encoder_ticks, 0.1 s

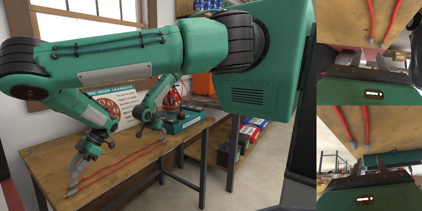R joints 84 -10 -127 76 85 -100 -9, 517 -15 58, 9 -72 -69, 99 14 -1, 44. L joints 83 54 -123 105 47 -91 -32, 517 464 60, 10 69 -72, -99 14 0, 44. Torso joints 774. Base. Camera -88 652 446, 66 -71 -26, -74 -67 -3
3003,1937,608,2915,3013,915,1943,44,2993,2658,648,3243,2580,1018,1689,44,774,0,0,2048

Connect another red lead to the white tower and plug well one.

3003,1937,608,2914,3013,914,1943,44,2992,2658,647,3244,2575,1017,1693,44,774,0,0,2048
